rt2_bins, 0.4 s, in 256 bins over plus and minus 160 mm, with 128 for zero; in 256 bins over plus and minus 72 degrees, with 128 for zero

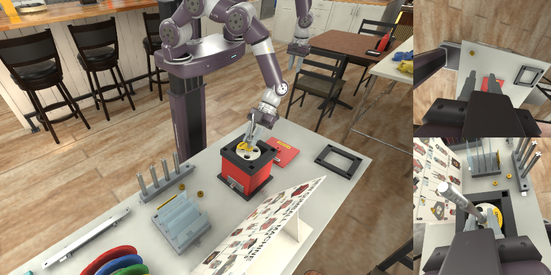R 481 -196 220, 4 -66 -75, -100 -6 0, 24. L 354 313 321, 0 0 -100, 100 5 0, 30. Base. Camera 835 -742 772, -57 52 -64, 69 73 -2

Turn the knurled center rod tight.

0 128 128 128 128 128 127 147 128 128 128 128 128 128 174 128 128 128
